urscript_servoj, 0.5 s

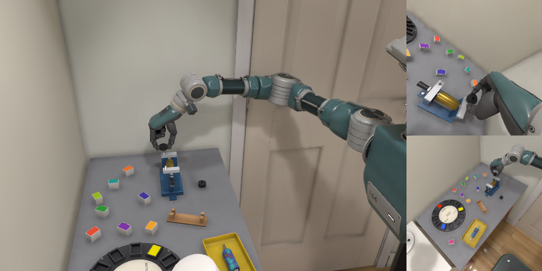R joints 86 71 -76 86 78 -63 15, 607 -407 988, 0 0 -100, 100 2 0, 11, tips 15 27 124, 16 63 125, 7 45 63, -10 43 56, -22 42 51. Torso joints 638. Base. Camera 618 596 1610, -12 -85 -50, -99 14 1
servoj([1.4967, 1.2367, -1.3334, 1.4999, 1.3657, -1.1079, 0.2648])
rq_move(225)
set_thumb([0.015, 0.027, 0.124])
set_index([0.016, 0.063, 0.125])
set_middle([0.007, 0.045, 0.063])
set_ring([-0.010, 0.043, 0.056])
set_little([-0.022, 0.042, 0.051])
set_torso([0.638])
set_base([0.000, 0.000, 0.0000])

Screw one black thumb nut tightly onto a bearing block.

servoj([1.4728, 1.2389, -1.3386, 1.5023, 1.3578, -1.0789, 0.2702])
rq_move(255)
set_thumb([0.017, 0.039, 0.121])
set_index([0.017, 0.052, 0.122])
set_ring([-0.011, 0.044, 0.055])
set_little([-0.021, 0.041, 0.051])
set_base([0.000, 0.000, 0.0002])
